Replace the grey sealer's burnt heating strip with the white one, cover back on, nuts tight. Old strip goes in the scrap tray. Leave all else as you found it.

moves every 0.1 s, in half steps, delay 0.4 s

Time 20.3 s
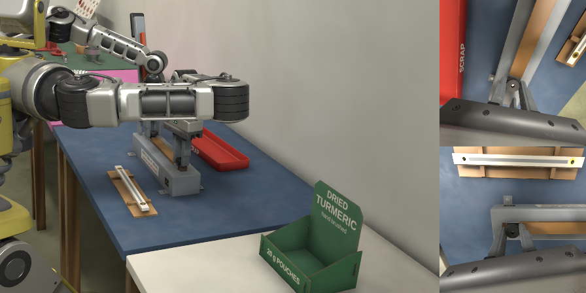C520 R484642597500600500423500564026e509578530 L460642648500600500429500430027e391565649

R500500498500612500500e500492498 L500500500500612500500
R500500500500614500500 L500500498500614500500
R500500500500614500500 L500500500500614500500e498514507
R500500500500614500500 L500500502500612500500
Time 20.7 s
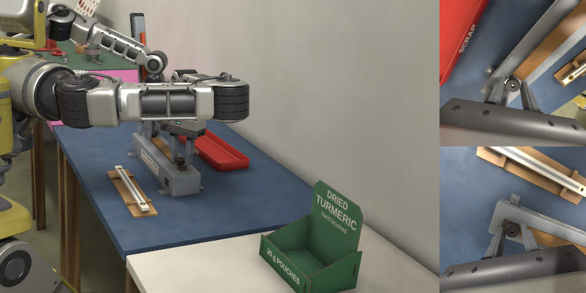C520 R484642597500600500425500566033e509579530 L460642648500600500427500432034e391566650

R500500500500598500490 L500500500500598500490
R500500500500520500500 L500500500500520500500
R500500500500436500500 L500500500500436500500e505488495
R500498502502394500500 L500500500500396500500
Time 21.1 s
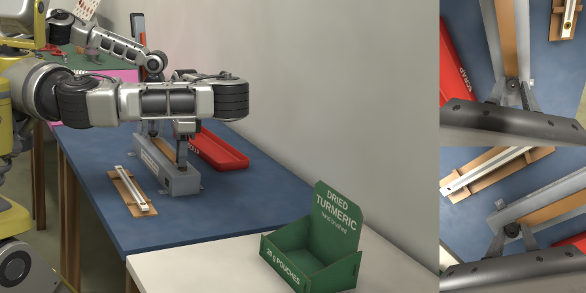C520 R484642597500600500499500600033e509578530 L460642648500600500400500509034e390569652

R500500502502386500500 L500500500500388500500
R500500502500388500500e500498500 L500500500500386500500e506484490
R500500502500388500500 L500500500500386500500
R500500502500386500500 L500500500500388500500
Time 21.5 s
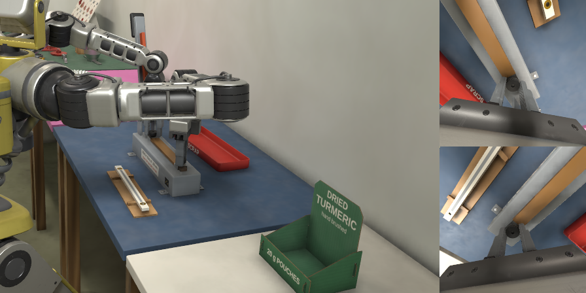C520 R484642597500600499496501600027e509578530 L460642648500600500400500506027e390568651

R500500502500402500510 L500500500500402500510e508484490
R500500502500480500507 L500500500500480500507
R500500500500564500500e500496500 L500500500500564500500
R500500500500604500500 L500502500500604500500
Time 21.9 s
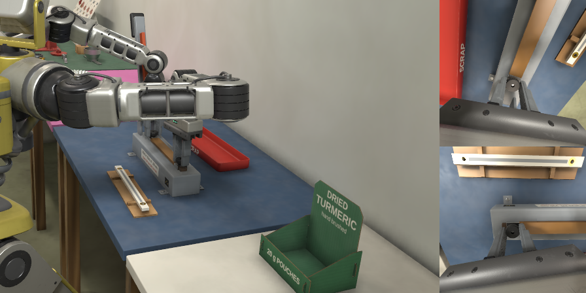C520 R484642597500600500423500564027e509579530 L460642648500600500429500430027e391565650

R500498500500612500500 L500500500500612500500e498514507
R500500498500614500500 L500500502500612502500
R500500500500614500500e500496500 L500498502500614500500
R500500500500612500500 L500500500500614500500
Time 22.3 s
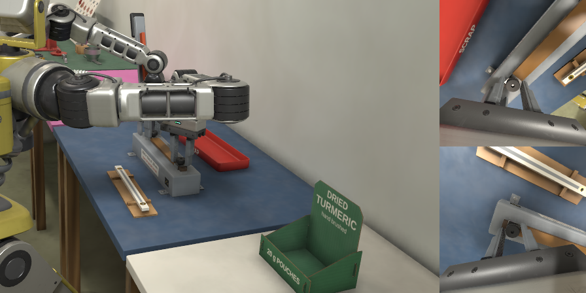C520 R484642597500600500425500566034e509578530 L460642648500600500427500432034e391566650

R500500500500598500490 L500502500500598500490
R500502500500520500500 L500502500500520500500e504502499
R500500502502436501500e500498498 L500500500500436500500
R500500502500396500500 L500500500500394500500
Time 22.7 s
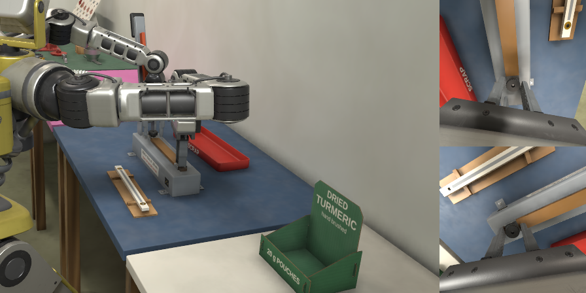C520 R484642597500600500499500600034e509578530 L460642648500600500400500509034e390569652

R500500502500386500500 L500500500500388500500
R500500502500386500500 L500500500500388500500e506484490
R500500502500386500500e500496500 L500500500500386500500
R500500502500386500500 L500502500500386500500
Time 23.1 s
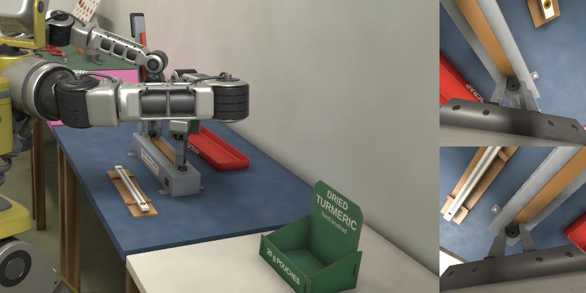C520 R484642597500600500496500600027e509578530 L460642648500600500400500506027e390568651

R500500502500402500510 L500502500500402500507
R500500502500480500507 L500502500500480500500
R500500500500564500500 L500502500500564500500e499506502
R500500500500604500500e501496496 L500500500500604500500
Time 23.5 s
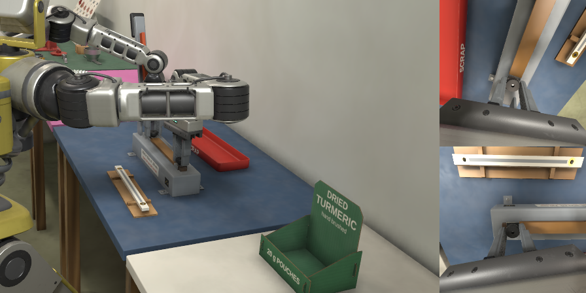C520 R484642597500600500423500564027e509578530 L460642648500600500429500430027e391565650

R500500500500612500500 L502498500500612500500
R500500500500614500500 L500500502500614500500
R500502500500614500500e500496498 L500500502500614500500e496514507
R500500500500612500500 L500500500500612500500
